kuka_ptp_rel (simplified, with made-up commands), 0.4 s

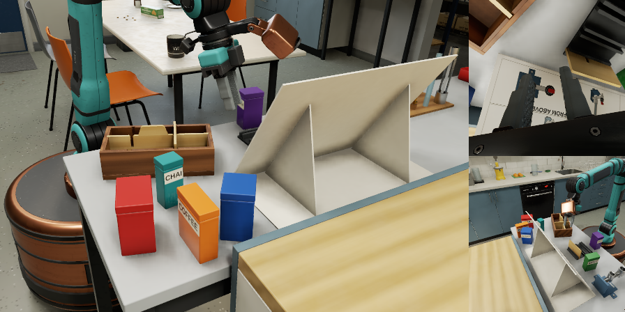R joints 29 3 94 8 67 -29, 679 -308 989, 30 -2 -95, 4 100 0, 29. Base. Camera 951 -1110 1334, -27 83 -49, 94 33 3

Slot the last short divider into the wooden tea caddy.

PTP_REL {A1 -1.12, A2 3.34, A3 -3.87, A4 6.00, A5 4.73, A6 -22.49}
